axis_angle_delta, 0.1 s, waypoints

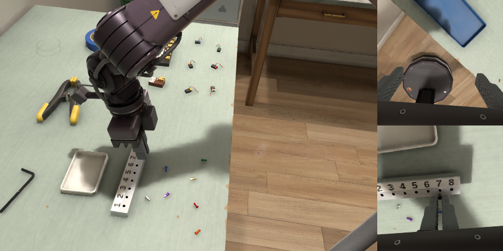R 430 -514 42, -13 10 -99, -61 -80 0, 6. L 522 -84 228, 0 0 -100, 0 -100 0, 110. Camera 569 -122 545, -37 -59 -72, -87 49 5

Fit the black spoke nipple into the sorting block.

right position: -0.4 -1.0 -0.2; rotation: 0.43 0.90 0.02 1.3; gripper: 0.7
left position: 0.0 0.0 0.0; rotation: -0.90 -0.35 0.28 0.1
